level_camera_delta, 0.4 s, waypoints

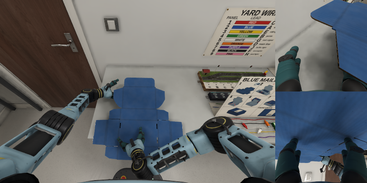R -36 677 194, -25 64 72, -90 12 -41, 112, tips 18 -67 131, 19 67 131, -19 66 131, -19 -66 131. L -122 659 508, 75 41 52, 46 24 -85, 112, tips 18 66 131, 19 -66 131, -19 -66 131, -19 66 131. Base. Head 1 53. Camera 1505, 0 80 60, 100 0 0

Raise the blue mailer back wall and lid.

R503504502493498511490t502505501i500500500m500500500r500500500 L503495482495504501500t500500501i500500500m500500500r500500500 B500500500
